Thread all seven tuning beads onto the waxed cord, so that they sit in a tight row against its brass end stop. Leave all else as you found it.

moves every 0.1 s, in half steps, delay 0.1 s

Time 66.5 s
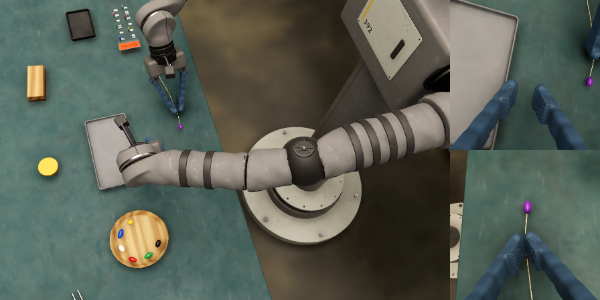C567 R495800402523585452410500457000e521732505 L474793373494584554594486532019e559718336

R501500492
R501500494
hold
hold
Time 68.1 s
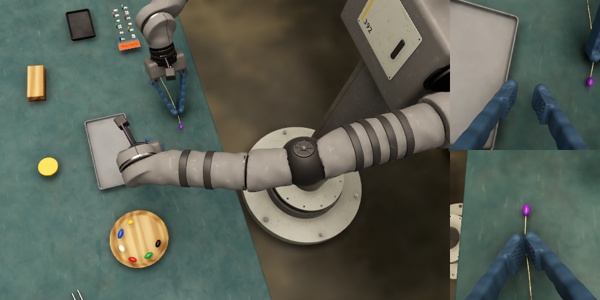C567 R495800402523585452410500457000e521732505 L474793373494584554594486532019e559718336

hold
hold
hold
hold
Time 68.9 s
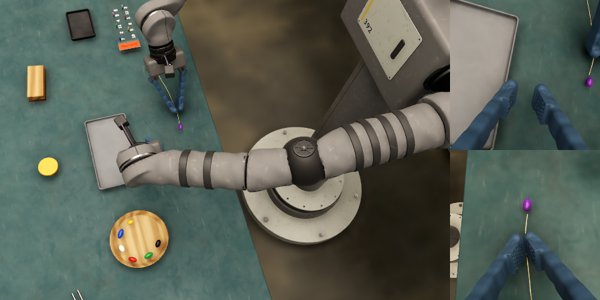C567 R495800403523585452410500457000e522732506 L474793373494584554594486532019e559718336

hold
R502500498
R505498497
hold
R504500499
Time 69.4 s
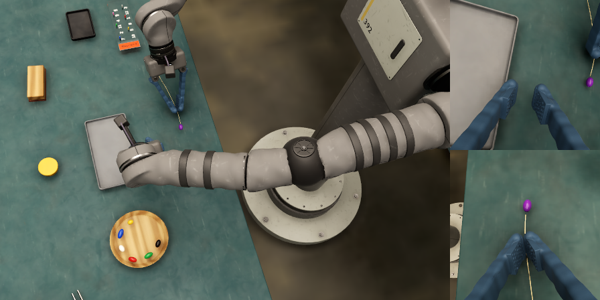C567 R495800403523585452410500457000e522732506 L474793373494584554594486532019e559718336

R502500500
hold
hold
hold
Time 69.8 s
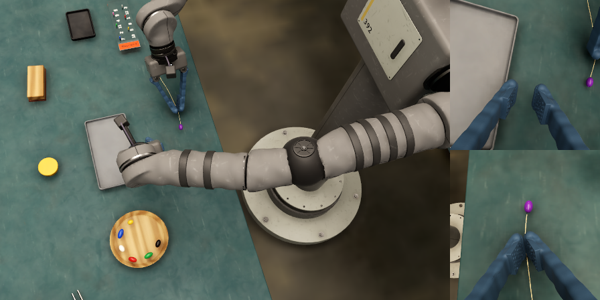C567 R496800403523585452410500457000e522732506 L474793373494584554594486532019e559718336

R500498500
R498498500
R498496500
hold
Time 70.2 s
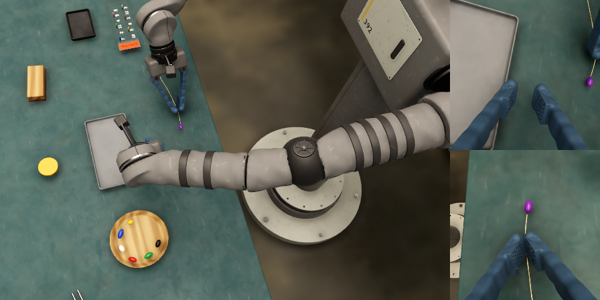C567 R495800403523585452410500457000e522732506 L474793373494584554594486532019e559718336

hold
hold
hold
R500502498
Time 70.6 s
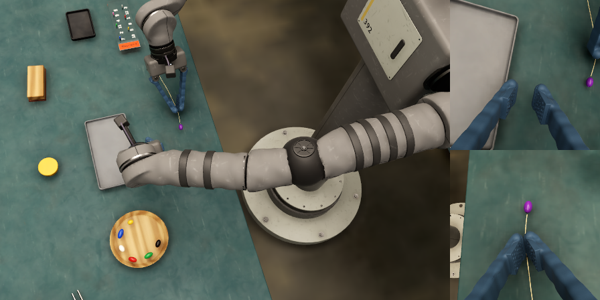C567 R495800403523585452410500457000e522732506 L474793373494584554594486532019e559718336

R501502494
R501502492
R502500490
R502500490
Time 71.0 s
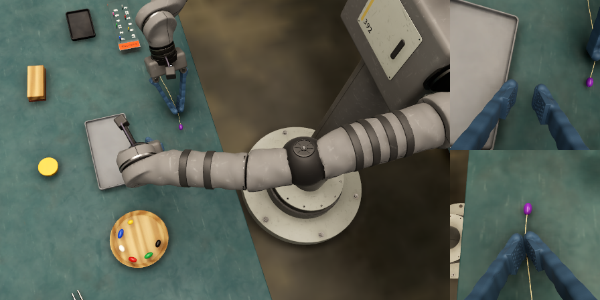C567 R495800402523585452410500457000e521732505 L474793373494584554594486532019e559718336

hold
hold
hold
hold
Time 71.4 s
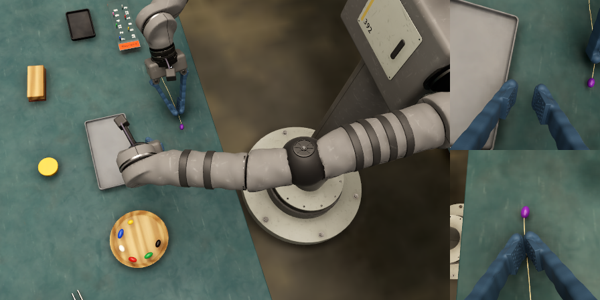C567 R496800401523585452410500457000e521732504 L474793373494584554594486532019e559718336

hold
hold
R499500504
R499500508
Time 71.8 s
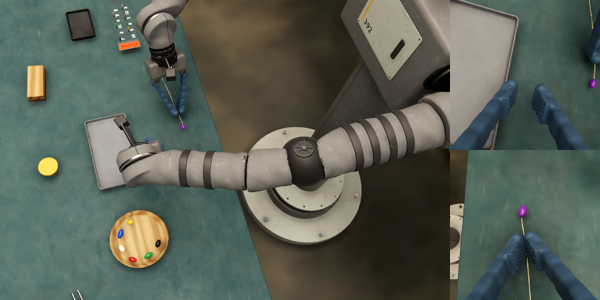C567 R496800401523585452410500457000e521732504 L474793373494584554594486532019e559718336

R498500512
R498500514
hold
hold
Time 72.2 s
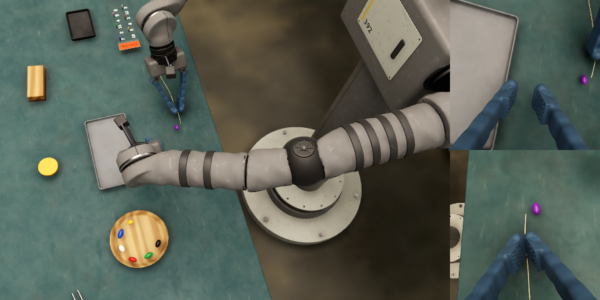C567 R495800403523585452410500457000e522732506 L474793373494584554594486532019e559718336

hold
hold
hold
hold
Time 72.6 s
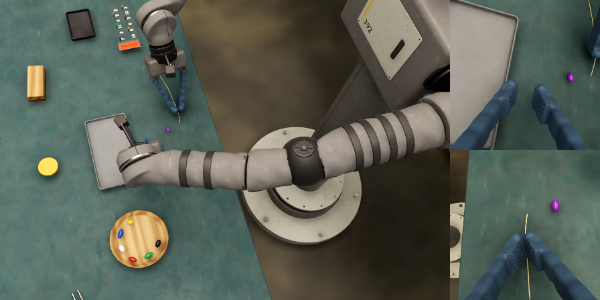C567 R495800403523585452410500457000e522732506 L474793373494584554594486532019e559718336

hold
hold
hold
hold
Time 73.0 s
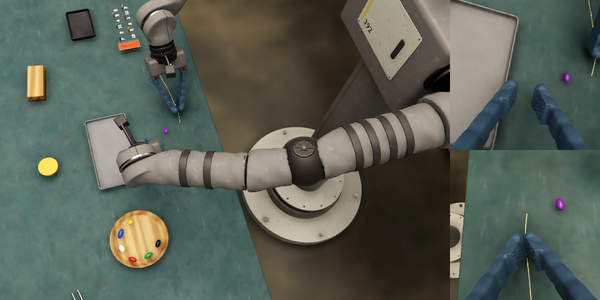C567 R495800403523585452410500457000e522732506 L474793373494584554594486532019e559718336

hold
hold
hold
hold
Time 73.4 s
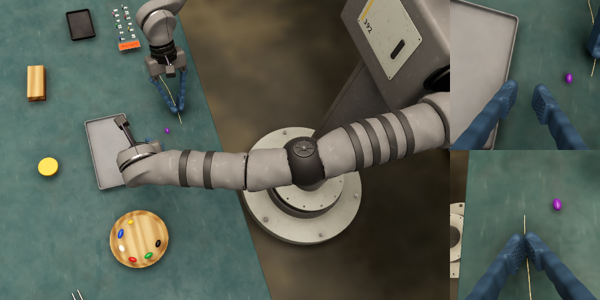C567 R495800403523585452410500457000e522732506 L474793373494584554594486532019e559718336

hold
hold
hold
hold
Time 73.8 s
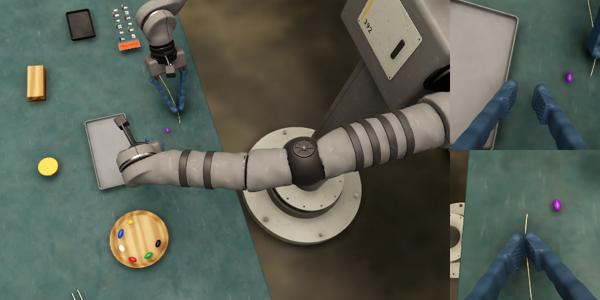C567 R495800403523585452410500457000e522732506 L474793373494584554594486532019e559718336

hold
hold
hold
hold
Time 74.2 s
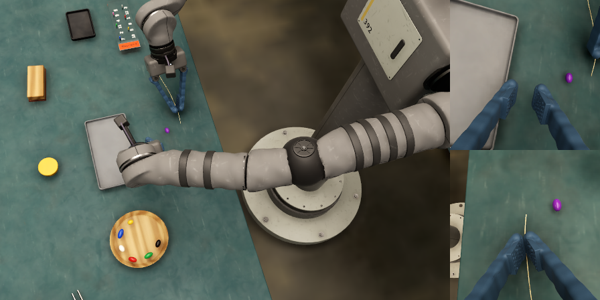C567 R495800403523585452410500457000e522732506 L474793373494584554594486532019e559718336

hold
hold
hold
hold
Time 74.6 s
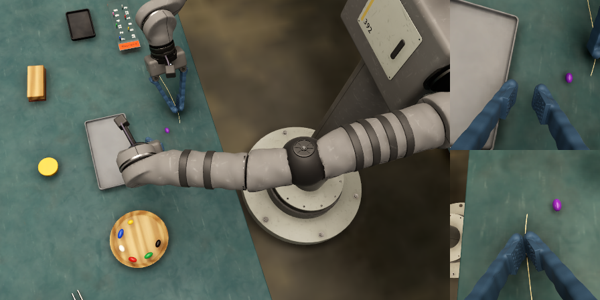C567 R495800403523585452410500457000e522732506 L474793373494584554594486532019e559718336

hold
hold
R492498499500498500500
R482498497500494500500
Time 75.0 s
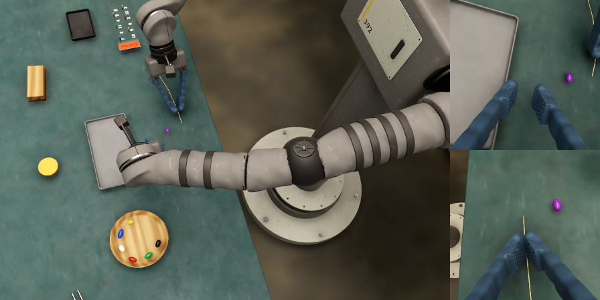C567 R495800403523585453410500457000e522732506 L474793373494584554594486532019e559718336

R473500494500490500500
R465502490500488500500
R463502490500486500500
R461500488500486502500
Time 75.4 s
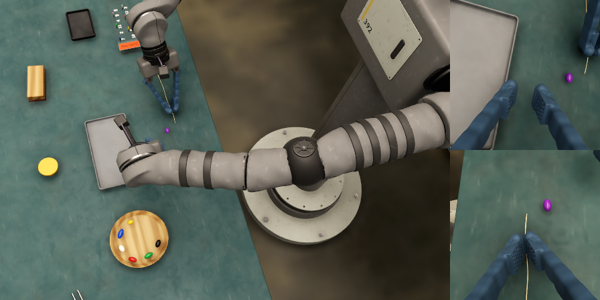C567 R490800402526585454413500451000e520731500 L474793373494584554594486532019e559718336

R469500489500488502500
R477500492
hold
hold
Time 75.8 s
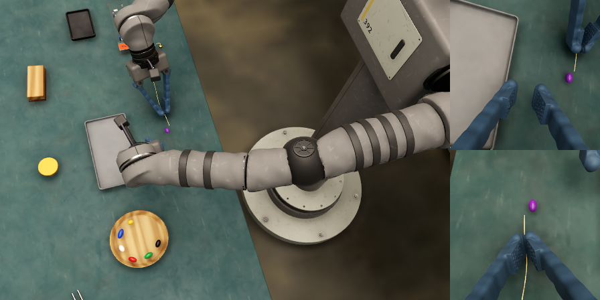C567 R486800400528585455416500446000e518730494 L474793373494584554594486532019e559718336

R498500500
hold
hold
hold
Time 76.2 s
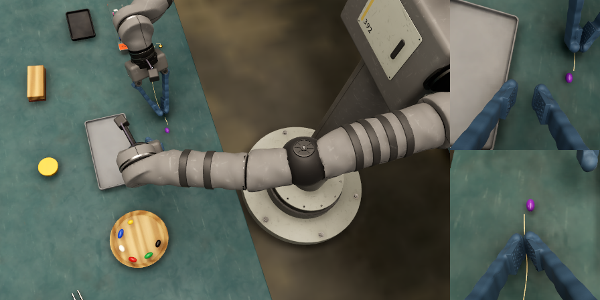C567 R485800400528585455416500446000e518730494 L474793373494584554594486532019e559718336

hold
hold
hold
hold
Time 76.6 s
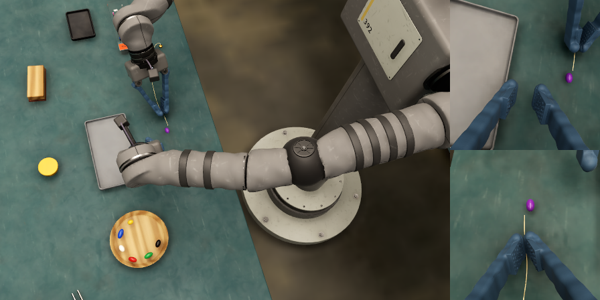C567 R485800400528585455416500446000e518730494 L474793373494584554594486532019e559718336

hold
hold
R500502498504498503500
R498502498507498505500
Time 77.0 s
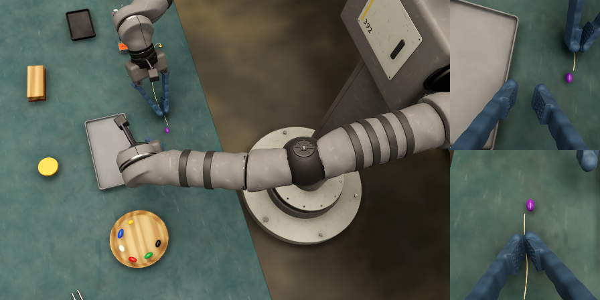C567 R485800400528585455416500446000e518730494 L474793373494584554594486532019e559718336

R499502496513500508500
R499504496516500511500
R499504496520500511500
R497502495520500511500
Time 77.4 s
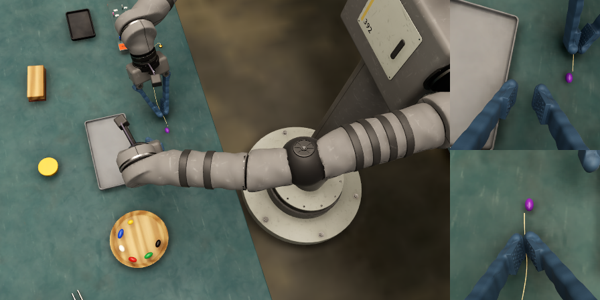C567 R485801400523590463416500446000e517728491 L474793373494584554594486532019e559718336

R496502497516500511500
R496502497513500508500
hold
R500502498504500503500
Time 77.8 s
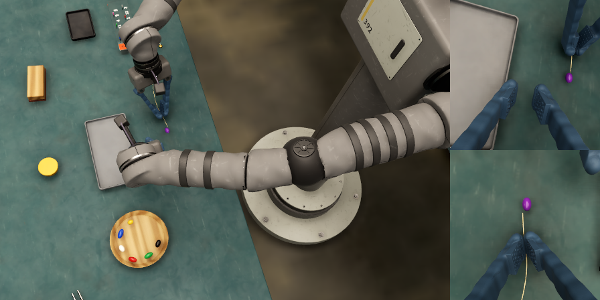C567 R485801399519594471416500446000e516725488 L474793373494584554594486532019e559718336

hold
hold
hold
hold
hold
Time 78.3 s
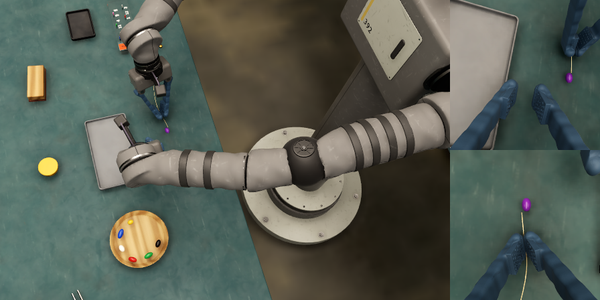C567 R485801399518594471416500446000e516725488 L474793373494584554594486532019e559718336

hold
hold
hold
R500498500
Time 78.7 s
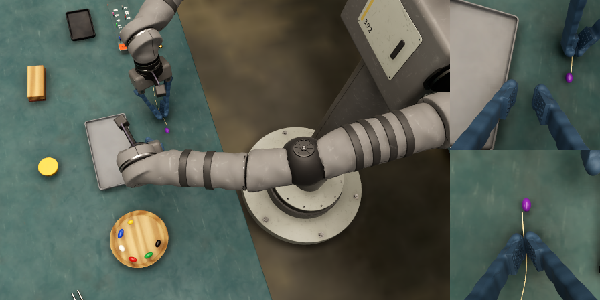C567 R485801399518594471416500446000e516725488 L474793373494584554594486532019e559718336

hold
R500496500498500498500
R498492498493500495500
R494492497491500494500
R492496497489500494500
R492498499
